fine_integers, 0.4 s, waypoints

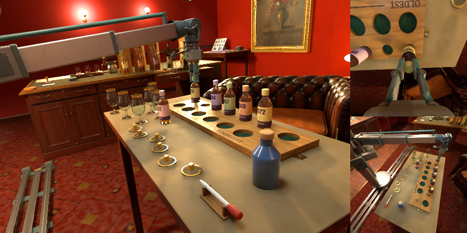R 760 -663 132, 0 0 -100, 81 59 0, 19. Base. Camera -310 -791 309, 93 21 -31, 19 -98 -9
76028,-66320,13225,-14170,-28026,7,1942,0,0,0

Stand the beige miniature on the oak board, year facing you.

76020,-66305,13278,-14231,-28019,11,4057,32,26,-2
